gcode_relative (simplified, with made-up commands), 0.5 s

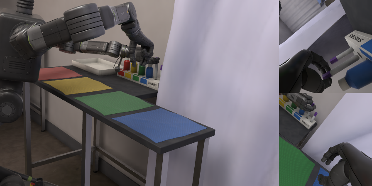R 470 -209 188, 0 1 -100, 91 42 0, 31, tips 14 24 124, 23 70 125, 7 70 125, -10 40 66, -21 39 59. L 675 92 142, 100 -2 -9, 2 100 0, 12, tips 15 -33 124, 24 -61 125, 7 -61 125, -11 -42 56, -22 -42 51. Base. Camera 15 -1428 445, 34 90 -28, 94 -34 7

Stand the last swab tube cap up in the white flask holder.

T1 G91 G1 X0.0 Y0.0 Z0.0 A0.0 B0.0 C0.0 S31.0
T2 G91 G1 X-0.2 Y-0.4 Z-5.9 A0.0 B0.0 C0.0 S0.0
